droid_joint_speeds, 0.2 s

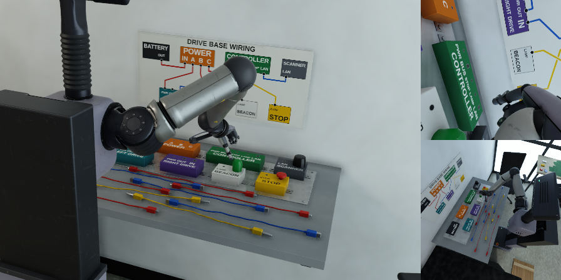R joints 139 45 13 119 29 46 -92, 532 -278 115, 23 -42 -88, 97 13 19, 61, tips 13 -11 103, 13 89 104, 5 37 62, -9 34 56. Torso joints 771. Base. Camera -858 -626 735, 88 27 -38, 32 -95 5

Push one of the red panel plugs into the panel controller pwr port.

[-0.16, 0.72, 0.34, 0.36, 0.21, 0.99, -1.12, 0.25, 0.000, 0.000, 0.000, 0.000, 0.000, 0.000, 0.000, 0.000, 0.000, 0.000, 0.000, 0.000, 0.001, 0.000, 0.000, 0.00]
